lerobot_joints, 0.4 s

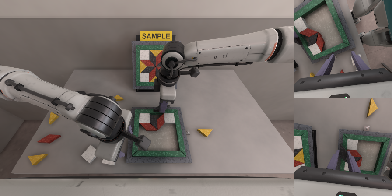R joints 98 24 -107 103 -86 75 -10, 427 -71 63, 1 1 -100, -100 6 -1, 32. L joints 84 28 -96 139 74 -90 5, 268 82 56, 10 -1 -99, -96 27 -10, 70. Torso joints 335. Base. Head 0 53. Camera 145 0 496, 61 0 -79, 0 -100 0
{"right_j1.pos": 98.5, "right_j2.pos": 24.1, "right_j3.pos": -107.0, "right_j4.pos": 102.6, "right_j5.pos": -85.7, "right_j6.pos": 74.8, "right_j7.pos": -9.8, "right_grip.pos": 25, "left_j1.pos": 83.7, "left_j2.pos": 28.4, "left_j3.pos": -96.1, "left_j4.pos": 138.9, "left_j5.pos": 73.9, "left_j6.pos": -89.9, "left_j7.pos": 5.2, "left_grip.pos": 54, "t1.pos": 334.8, "forward.pos": 0.0, "left.pos": 0.0, "turn_left.pos": 0.0, "pan.pos": -0.1, "tilt.pos": 52.6}

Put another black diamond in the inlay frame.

{"right_j1.pos": 99.4, "right_j2.pos": 28.3, "right_j3.pos": -108.8, "right_j4.pos": 107.5, "right_j5.pos": -86.3, "right_j6.pos": 74.0, "right_j7.pos": -12.7, "right_grip.pos": 18, "left_j1.pos": 85.7, "left_j2.pos": 50.8, "left_j3.pos": -97.1, "left_j4.pos": 140.5, "left_j5.pos": 77.8, "left_j6.pos": -85.3, "left_j7.pos": -25.8, "left_grip.pos": 54, "t1.pos": 334.7, "forward.pos": 0.1, "left.pos": 0.0, "turn_left.pos": 0.0, "pan.pos": -0.1, "tilt.pos": 52.5}
